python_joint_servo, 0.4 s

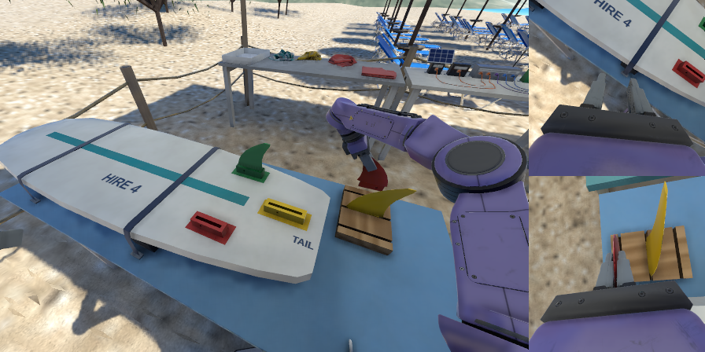R joints 119 27 40 57 53 132 81, 580 -426 173, -29 -57 -77, -89 45 0, 9. L joints 126 114 102 136 62 114 -19, 350 411 288, 64 -5 -77, -8 -100 0, 40. Torso joints 596. Base. Head -7 42. Camera 133 -11 578, 73 -9 -67, -12 -99 0
right.servo_j([2.085, 0.477, 0.693, 0.994, 0.934, 2.300, 1.420])
right.gripper.move(0.009)
left.servo_j([2.193, 1.997, 1.779, 2.382, 1.083, 1.996, -0.323])
left.gripper.move(0.040)
torso.move(0.596)
base.move(0.000, 0.000, 0.000)
head.move(-0.125, 0.740)

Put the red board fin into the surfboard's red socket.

right.servo_j([2.220, 0.378, 0.657, 0.946, 0.935, 2.335, 1.171])
right.gripper.move(0.000)
left.servo_j([2.192, 1.995, 1.779, 2.382, 1.082, 1.996, -0.322])
